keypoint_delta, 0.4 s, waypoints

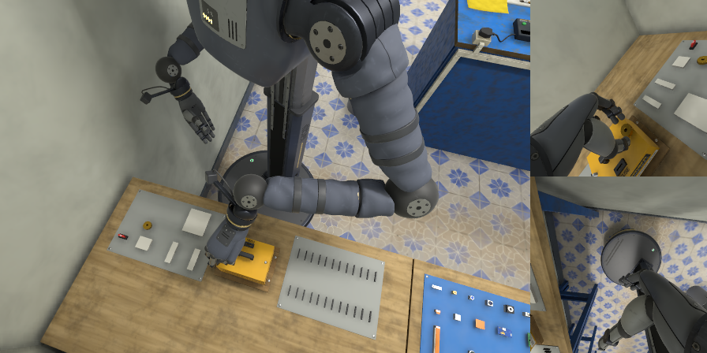R -200 776 526, 61 37 -70, -21 93 31, 96, tips 15 -12 123, 21 106 124, 4 106 125, -13 107 122, -28 104 102. L -109 729 150, 0 100 0, 62 0 79, 31, tips 15 -24 124, 24 -70 126, 7 -70 125, -10 -40 66, -22 -39 60. Base. Camera 847, -1 90 44, 100 1 0

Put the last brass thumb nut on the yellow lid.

L477476507504499503496499498t500502500i500498500m500498500r500500500l500500500 B500500500
